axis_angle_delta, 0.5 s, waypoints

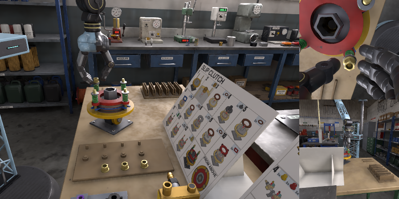R 562 153 1033, 0 0 -100, -79 -61 0, 30, tips 0 -28 176, 30 25 178, 0 26 178, -30 26 178. Base. Camera 991 -570 1308, -24 88 -41, 96 28 4

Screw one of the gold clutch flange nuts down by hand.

position: 0.2 0.1 0.0; rotation: -0.01 0.00 -1.00 3.6; gripper: 1.2; thumb: 0.0 0.9 0.0; index: 0.0 -0.9 0.0; middle: 0.0 -0.8 0.0; ring: 0.0 -0.9 0.0
base: 0.0 0.0 0.0
